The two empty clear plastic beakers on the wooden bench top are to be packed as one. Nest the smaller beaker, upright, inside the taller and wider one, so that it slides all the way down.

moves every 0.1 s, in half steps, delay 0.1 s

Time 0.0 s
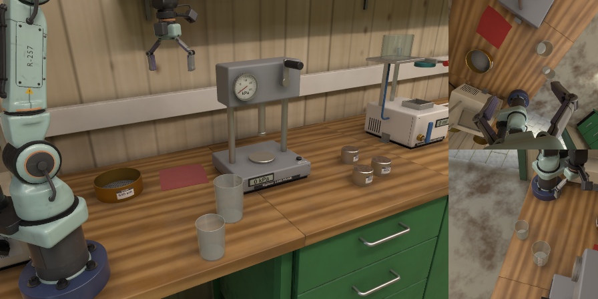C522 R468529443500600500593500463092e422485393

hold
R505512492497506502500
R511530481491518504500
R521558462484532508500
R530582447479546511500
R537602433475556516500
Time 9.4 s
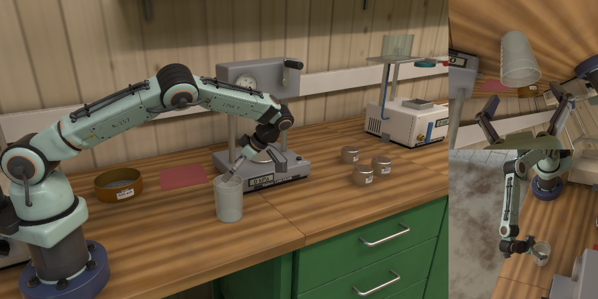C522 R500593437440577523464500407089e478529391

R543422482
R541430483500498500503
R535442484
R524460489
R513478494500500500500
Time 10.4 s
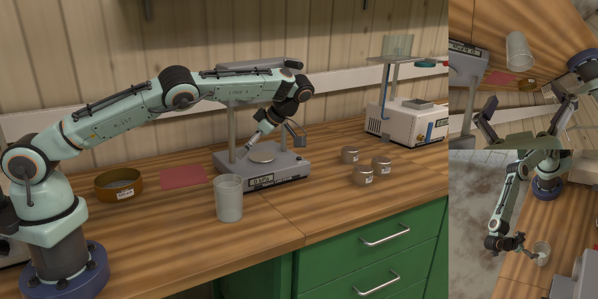C522 R509577433440577523464500407092e478530394

hold
hold
hold
hold
hold
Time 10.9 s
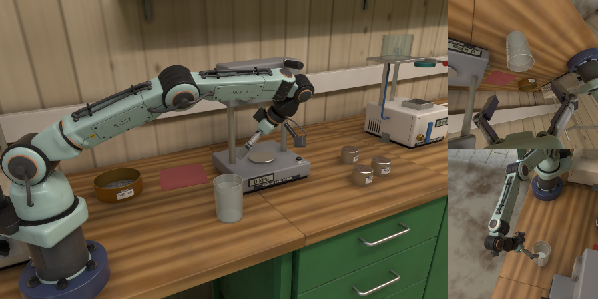C522 R509577434440577523464500407092e478530394

done
